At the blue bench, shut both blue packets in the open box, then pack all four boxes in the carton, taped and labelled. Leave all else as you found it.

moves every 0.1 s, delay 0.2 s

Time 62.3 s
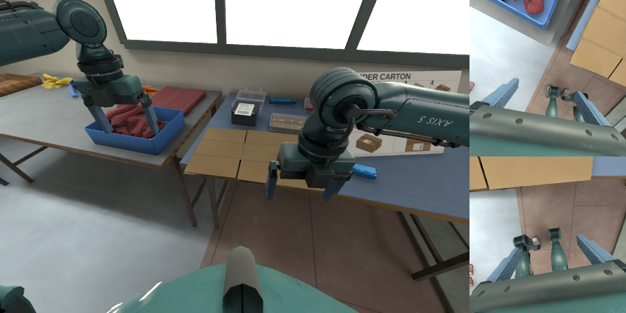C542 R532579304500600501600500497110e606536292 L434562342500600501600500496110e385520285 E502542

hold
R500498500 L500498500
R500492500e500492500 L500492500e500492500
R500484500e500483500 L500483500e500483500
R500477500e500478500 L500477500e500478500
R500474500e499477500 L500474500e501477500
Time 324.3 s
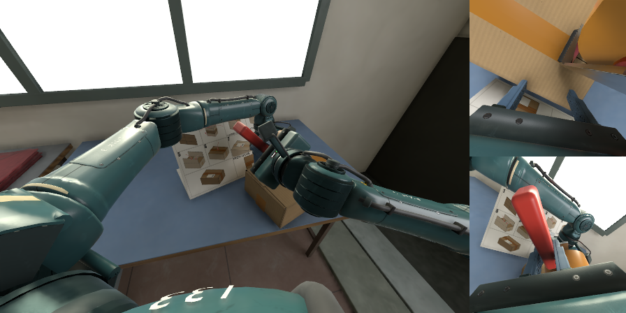C538 R511562339472526592562431539022e600562271 L528605367513598488432500427080e458546333 E523539

R473505485501499498500
R476504486500499499500e477501512
R478504487500500499500e479500511
R481503489
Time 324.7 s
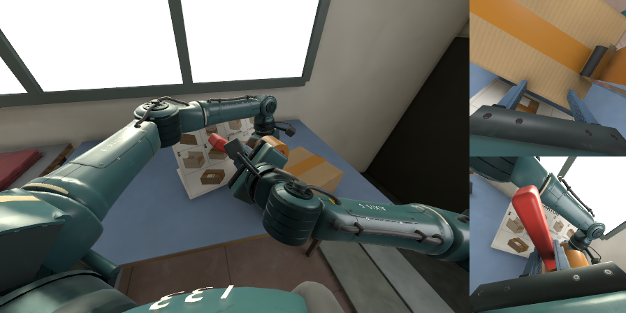C538 R500564332473525593558428537022e590565277 L528605367513598488432500427080e458546333 E523539

R485503492500500500500
R488504494500499499500
R490502495
R494501497502500498500
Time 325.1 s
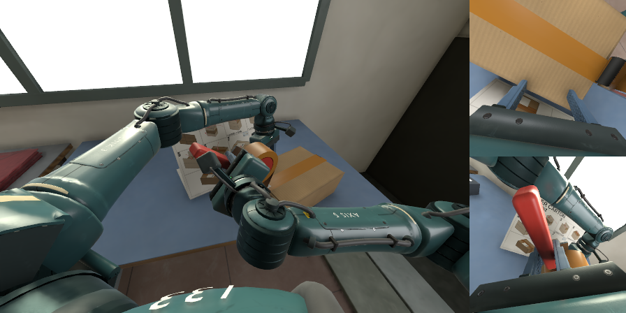C538 R492566327473525593558427536022e582565281 L528605367513598488432500427080e458546333 E523539

hold
hold
hold
hold
hold
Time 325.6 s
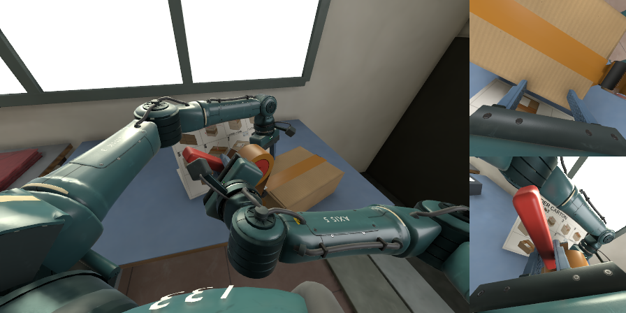C538 R490566326473525593557426536022e579566282 L528605367513598488432500427080e458546333 E523539

R501500502
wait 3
R500505500501500498500
R500509500502500497500
R501510501502500497500
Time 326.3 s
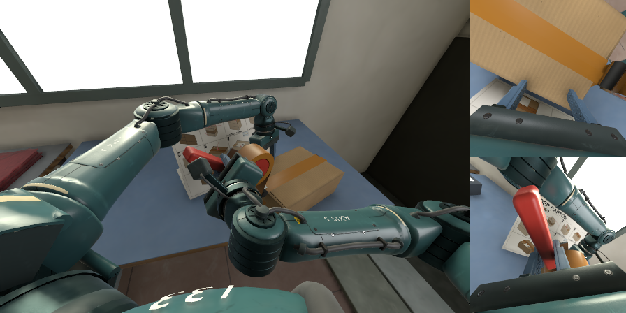C538 R490566326473524593557426536022e579566282 L528605367513598488432500427080e458546333 E523539

R503509502502500497500
R504508503502500497500
R505507504502501496500
R505504504502501496500
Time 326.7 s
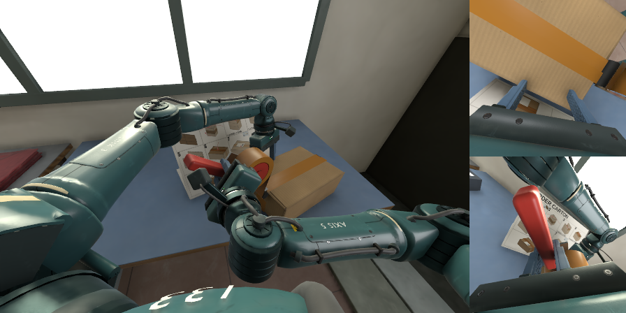C538 R490570326474523594555424535022e579568281 L528605367513598488432500427080e458546333 E523539

hold
hold
hold
R504507504503501495500
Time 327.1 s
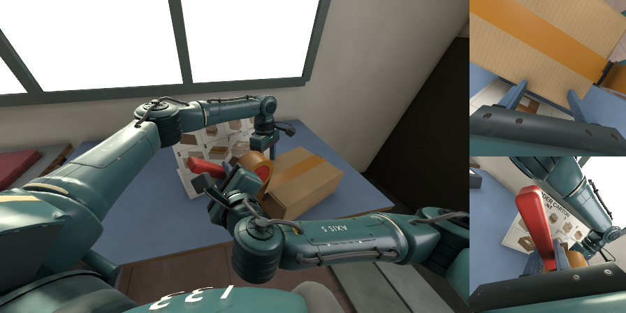C538 R491572326473524593554424535022e580568280 L528605367513598488432500427080e458546333 E523539

R505514504504501494500e502500500
R506516504504501494500e502501499
R506516504504501494500e502502498
R506517505504501494500e501502498
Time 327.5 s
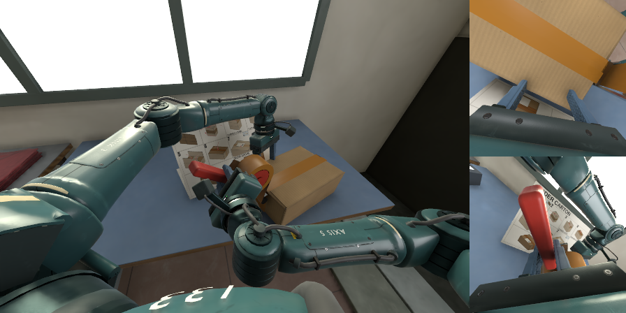C538 R491575327474523594553422534023e581569280 L528605367513598488432500427080e458546333 E523539

R506515505e502502499
R510505507500502498500
R513494509498502502500
R515489510497501505500
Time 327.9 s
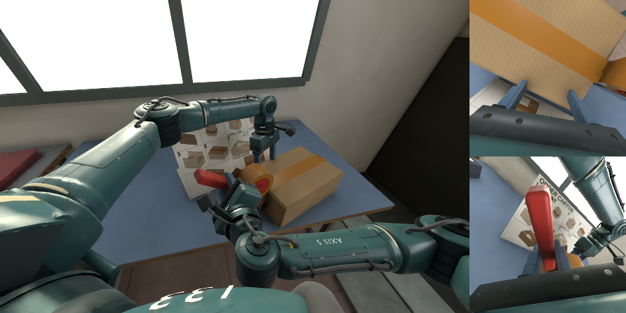C538 R492582327474522594551421533025e582571279 L528605367513598488432500427080e458546333 E523539

R515488510497501506500
R515489511496501506500
R514490510496502505500
R505493504498502502500
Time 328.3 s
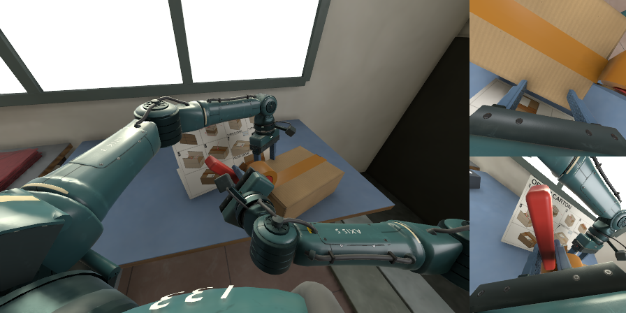C538 R497578330470526592560430539025e588570276 L528605367513598488432500427080e459546334 E523539

R495497498500502499500
R487497494500501499500
R487497493e487499507
R492498495e492497505
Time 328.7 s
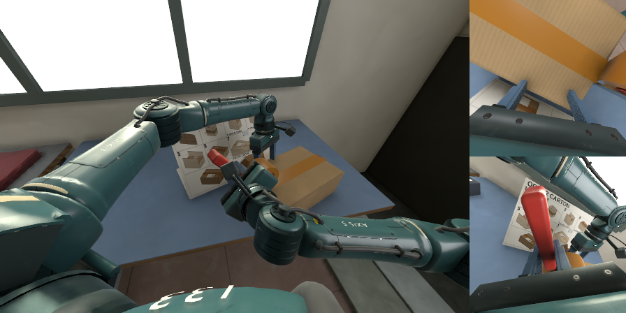C538 R497575330471528591564435541023e589570276 L528605367513598488432500427080e458546333 E523539

R497499498501500500500
hold
hold
R502485502500500501500 L500496500
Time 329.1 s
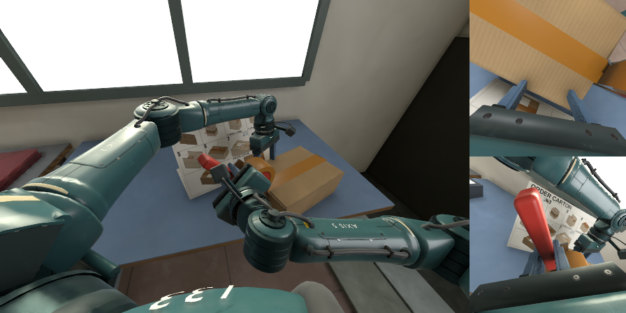C538 R493575328471528591565436541022e585570278 L528605367513598488432500427080e458546333 E523539

R504471503499500502500 L500485500
R504465502498500502500 L501475500
R503464502499500503500e502481505 L500472500e500484500
R504465503499500503500e503480505 L500471500
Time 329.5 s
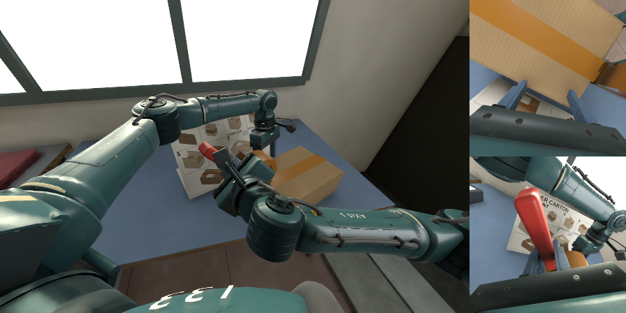C539 R494567329470529591567438542022e585567278 L528601367513598488432500427080e458545333 E523539

R506466503499500502500e504481504 L500471500
R513467504499500503500e510485499 L500470500
R522467507499500504500e519487493 L501468500
R530470509499500503500e525488489 L501467500
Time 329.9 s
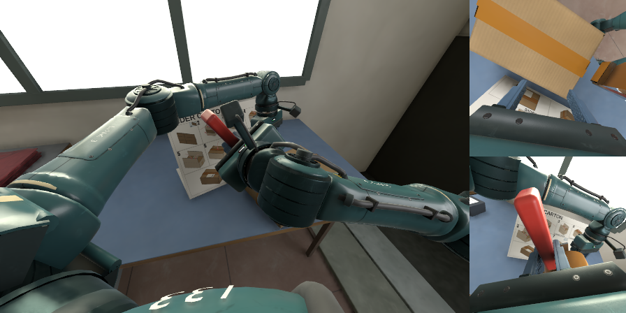C539 R497552330468531590570443544022e586559280 L528588367513598488432500427080e458538333 E523539

R534473510498500503500e528489486 L500466500
R534474509498500504500e526490485 L500466500
R531473506499500503500 L500467500500501501500
R515476493500500501500 L500469500
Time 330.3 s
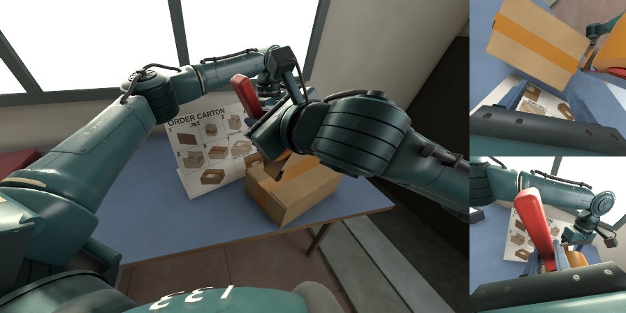C539 R510540334466532588573450547022e595554276 L528573367513598488432500427080e459532332 E523539

R497480479 L500469500499500501500
R487481471 L500470500
R487482471 L500473500500500500500
R490486477 L500479500501500499500
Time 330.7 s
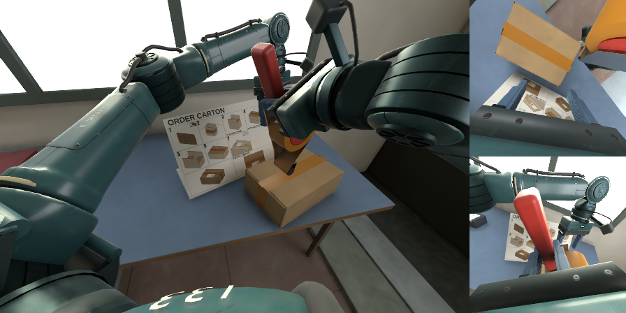C539 R514530329465533588574453547022e601549273 L528559367511598487432498427080e464525330 E523539

R492489484 L500484500501499499500
R495494492 L500491500
hold
hold
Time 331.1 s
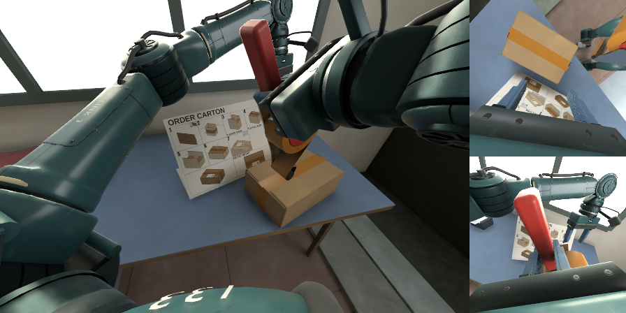C539 R510524320465532588574453547022e597542276 L528550367513598488432500427080e466520328 E523539

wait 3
R500499499
hold
hold
R500499499
hold
hold
B501500503
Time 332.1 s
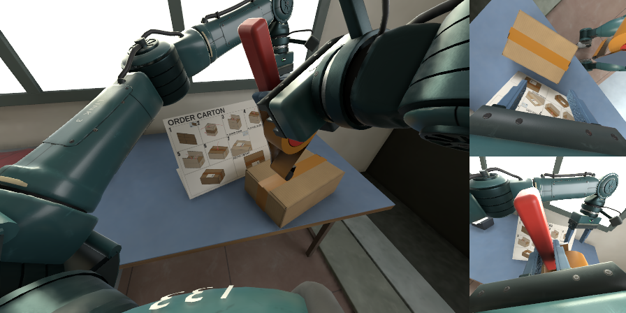C539 R510524319465532588574453547022e596541276 L528550367512598488432499426080e467520328 E523539

B505500512
B510501525
B516502539
B520502550
B523502559
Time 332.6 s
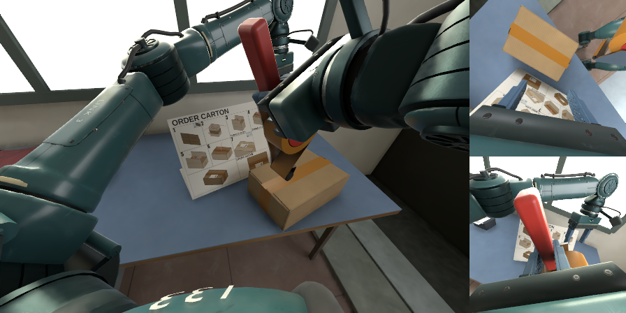C538 R510524319465532588574453547022e596541276 L528550367512598488432500426080e467520328 E523539

B526503566
B528504571
B529504574
B529504574
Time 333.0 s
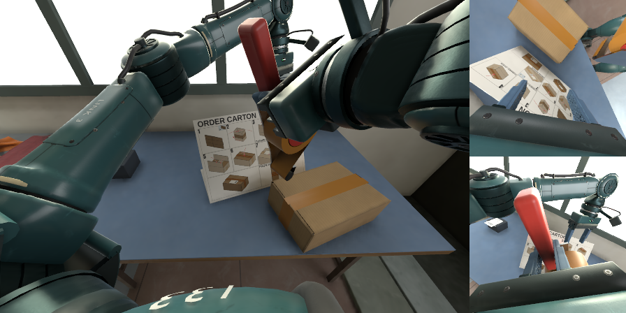C538 R510524319465532588574453547022e596541276 L528550367512598488432500426080e467520328 E523539

B527504570
B525504564
B523503558
B519502548
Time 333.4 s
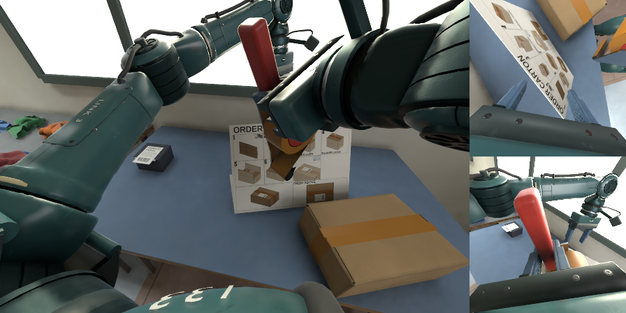C539 R510524319465532588574453547022e595541280 L528550367513598488432500426080e464520328 E523539

B514501536
B509501524
B504500511
hold
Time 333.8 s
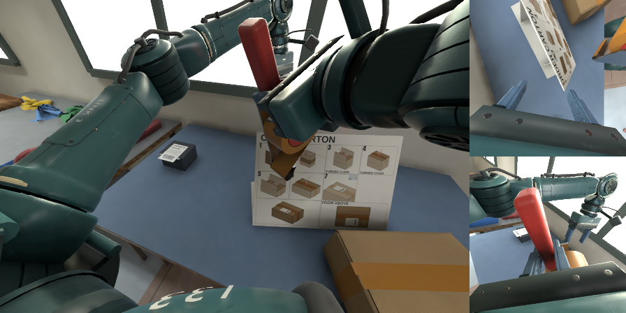C539 R510524319465532588574453547022e596541276 L528550367513598488432499426080e467520328 E523539

hold
hold
hold
hold
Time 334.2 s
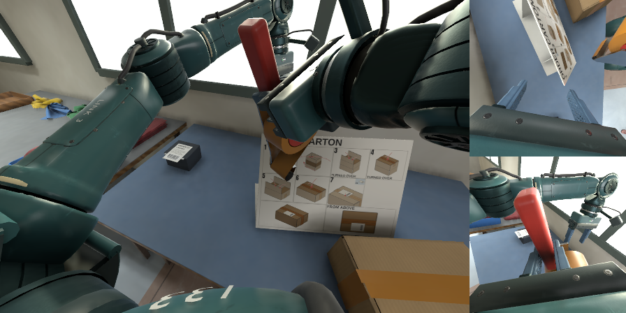C539 R510524319465532588574453547022e596541276 L528550367513598488432499427080e467520328 E523539

hold
E496500
E478500
E449499
E415498
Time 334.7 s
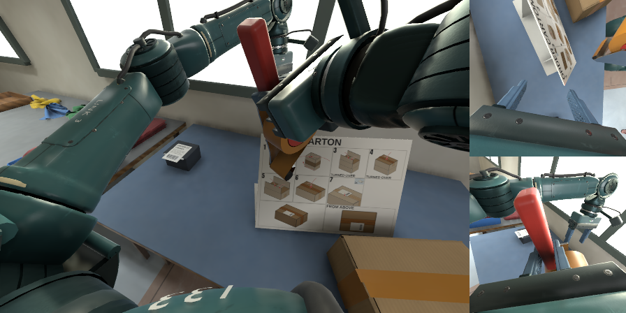C539 R509524319464532587574453548022e596541277 L527550367513598488433499426080e466520327 E522539

E386497
E366496
E358496
E361496
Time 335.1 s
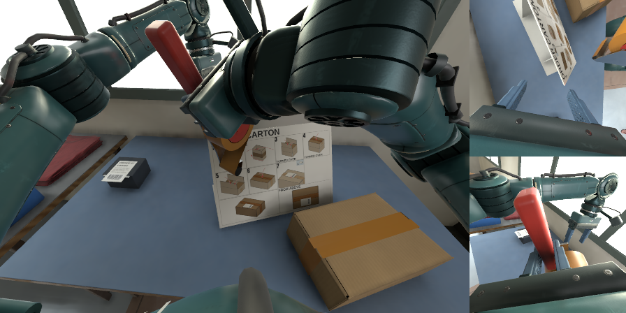C538 R475524317434532568551453572022e571542309 L474550368516598493465499406080e432520308 E501538

E377497
E403497
E438498
hold
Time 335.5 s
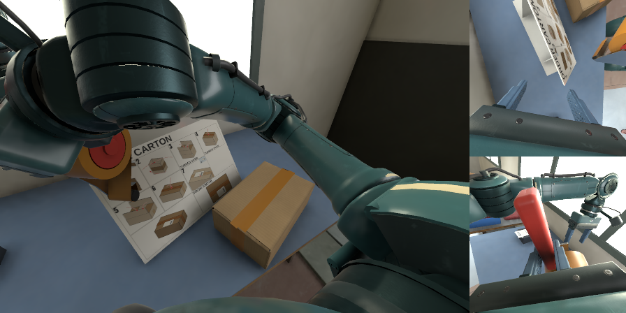C537 R431525289408532520503453588022e515542336 L401550331517598503523499403080e399520258 E467537

hold
hold
hold
hold
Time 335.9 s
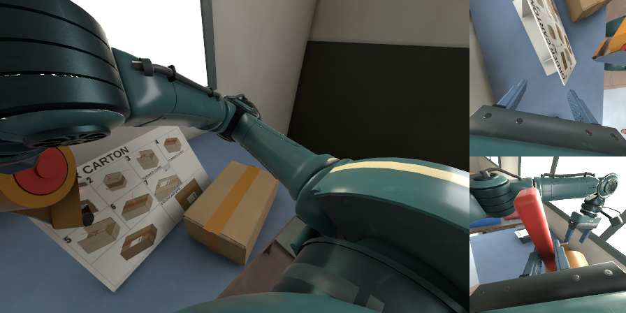C537 R422525278406532506489453587022e498542337 L387551315516598506538499407080e396521242 E458537

hold
R509499514494504497500
R518498530486509493500
R525499544480514492500
R528502554477518493500
R529503558476521495500
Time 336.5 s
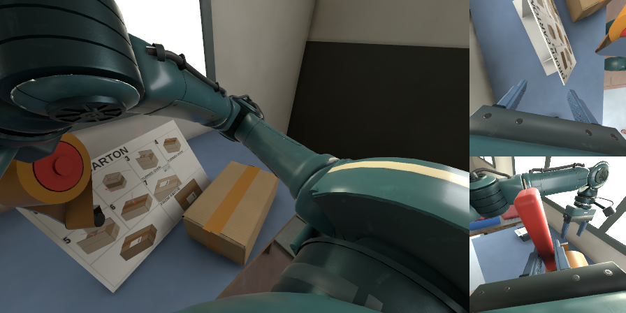C537 R426524284408538508492463593022e501543339 L386551314516598506538500407080e396521242 E458537

R528504559477523498500
R527505559477524501500
R526505559476524504500
R526505560476525506500
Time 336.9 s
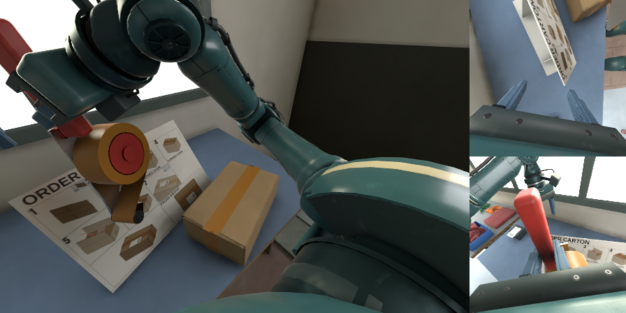C537 R438526309415550518520499598022e516549345 L386551314516598506538500407080e396521242 E458537

R525505558476525508500
R524505555476525510500
R524504553476525511500
R525505551476524511500
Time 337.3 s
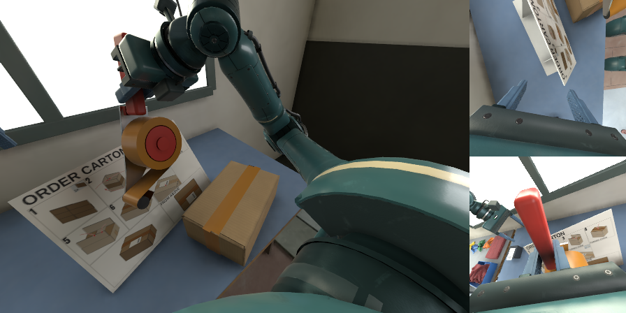C537 R448528331419551528548531582022e533558347 L386551314516598506538500407080e396520242 E458537

R525505549476524512500
R525506548475523512500
R524506545475522513500
R524508543475522513500
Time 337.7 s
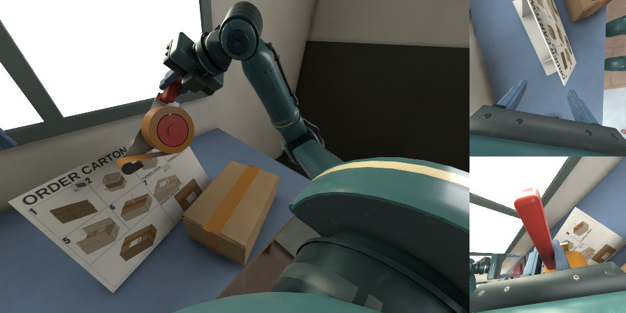C537 R460531358423550540563569536022e544566345 L386551314516598506538500407080e396521242 E458537

R525510542475522513500
R526513541474522512500
R527516540473522512500
R527519538473522511500
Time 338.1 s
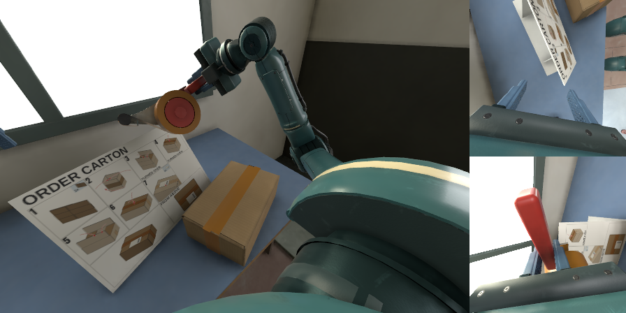C537 R470535375427552544554584492022e550571343 L386551314516598506538500407080e396521242 E458537

R527524536473522510500
R527530534474522509500
R528535533474523508500
R528542530473524507500
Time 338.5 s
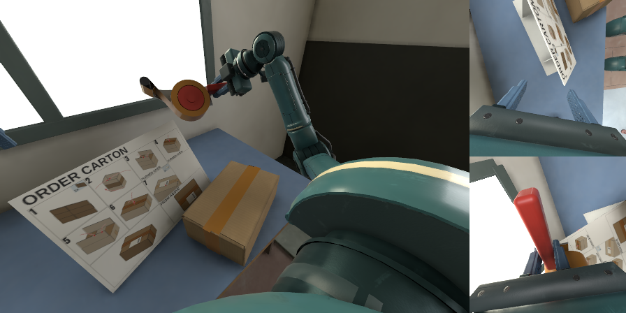C537 R483545395434560545525575438022e552574341 L386551314516598506538500407080e396521242 E458537

R526548527474524505500
R524553523475523502500
R523556519477522501500
R520558515480521500500
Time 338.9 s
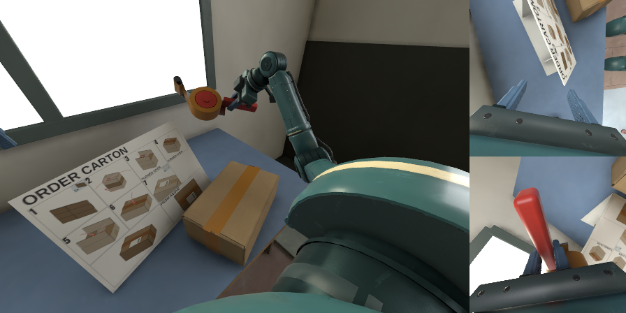C537 R495564409444571542491544411022e553577339 L386551314516598506538500407080e396520242 E458537

R518559512481521498500
R515559509483520496500
R514558507484519496500
R511547505488515497500e494503500
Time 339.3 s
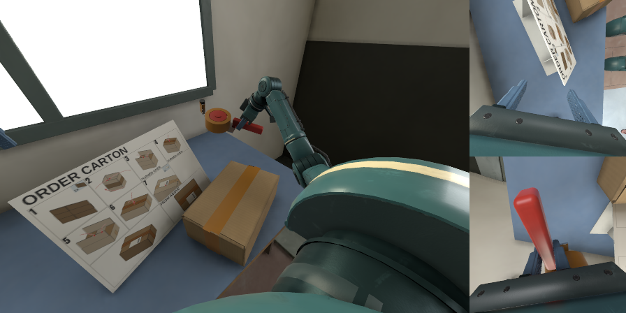C537 R504587415456583534464518409022e551581338 L386551314516598506538500407080e396520242 E458537

R506532503493511498500e496502500
R502514501497505499500e498500500
hold
R500497500
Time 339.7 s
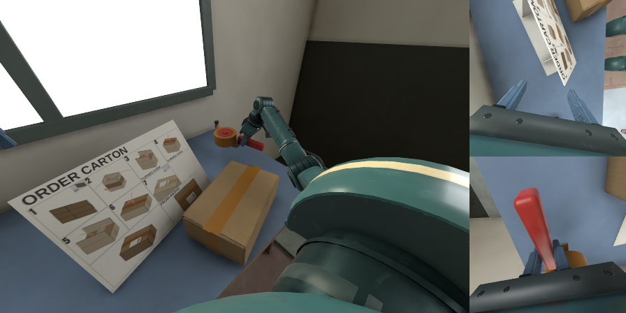C537 R509611418470593523441501419022e548583337 L386551314516598506538499407080e396520242 E458537

R500498500501500502500
hold
R500500500
R500510500
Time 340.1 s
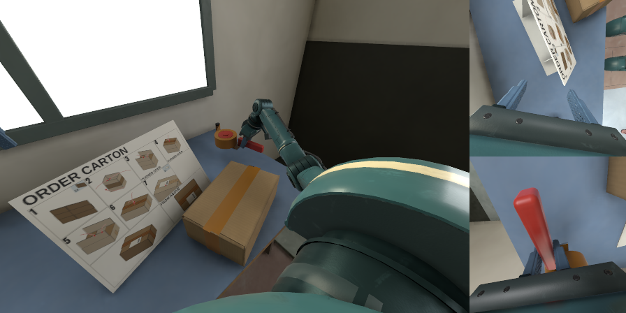C537 R510613418472593522439500421022e548583337 L386551314516598506538499407080e396521242 E458537

R500521500
R500526500
R499525500
R500519500
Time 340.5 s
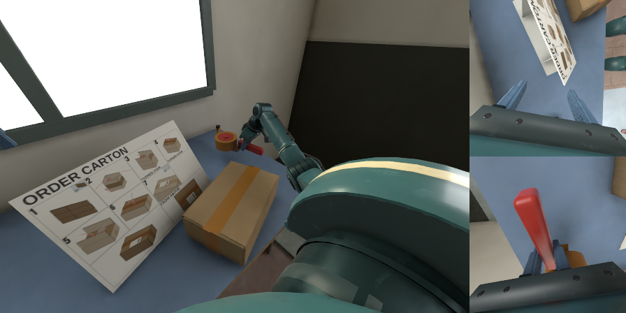C537 R510619418471593522439500421022e548585336 L386551314516598506538499407080e396521242 E458537

R500513499
R500510500
R500510500
R499505500
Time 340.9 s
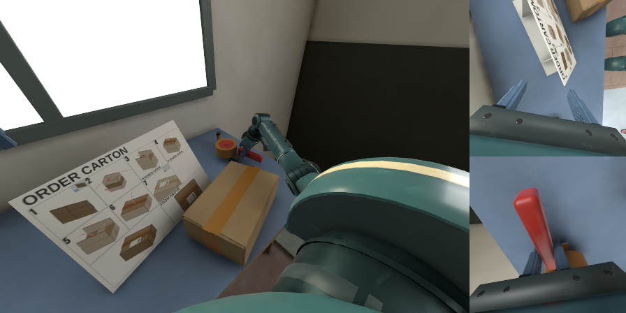C537 R510628418471593522439500421022e547587334 L386551314516598506538499407080e396521242 E458537

hold
R500498500
hold
R500499500500500500528
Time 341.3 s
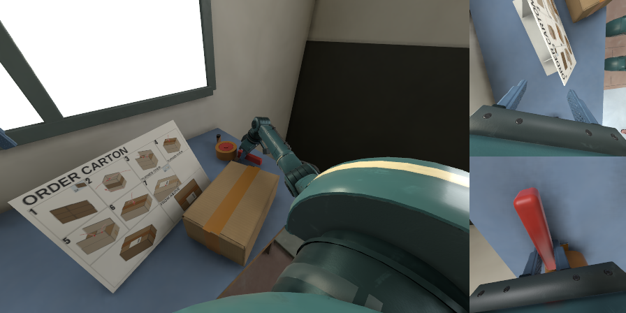C537 R509631418471593522439500421022e547588334 L386551314516598506538499407080e396521242 E458537

R500499500
hold
hold
hold
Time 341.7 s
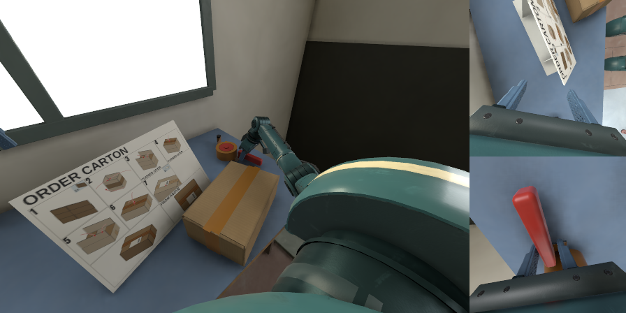C537 R509631418472593522439500421041e547588335 L386551314516598506538500407080e396521242 E458537

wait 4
E502500
E514500
E538500
E569500
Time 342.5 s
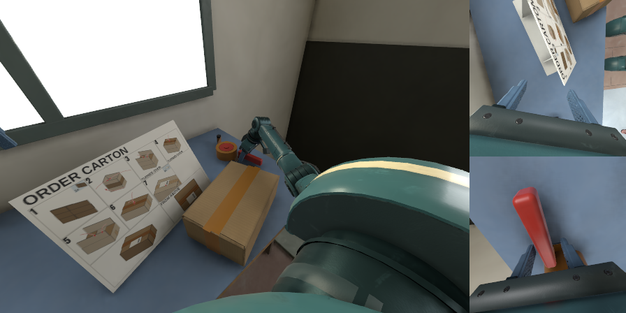C537 R510631418471593522439500421050e547588334 L386551314516598506538499407080e396521242 E458537

E599500
E625500
E644500
E654500
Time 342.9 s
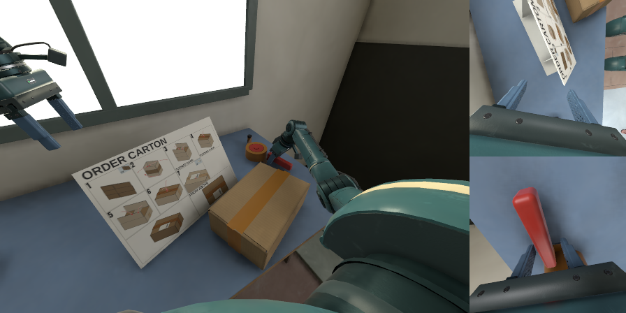C537 R556631410478593529421500439050e571588319 L411551339517598502514500401080e402521267 E472537

E656500
E648500
E631500
E607500
